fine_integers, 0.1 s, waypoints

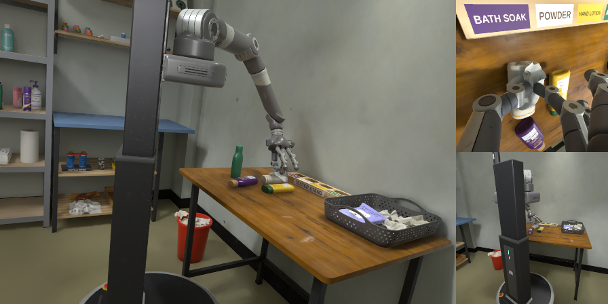R 565 277 821, 6 -45 -89, 14 -88 46, 0, tips 0 -12 176, 30 95 177, 0 11 179, -30 94 176. Base. Camera -46 -1096 1162, 23 95 -19, 97 -21 13
56518,27694,82055,26590,2050,395,0,0,-1185,17618,3034,9463,17655,0,1076,17913,-3034,9410,17603,0,0,0

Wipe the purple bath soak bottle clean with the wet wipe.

52941,27243,81855,26581,2065,420,0,0,865,16651,3034,9454,17662,0,-2113,16196,-3034,9448,17669,1,0,-3
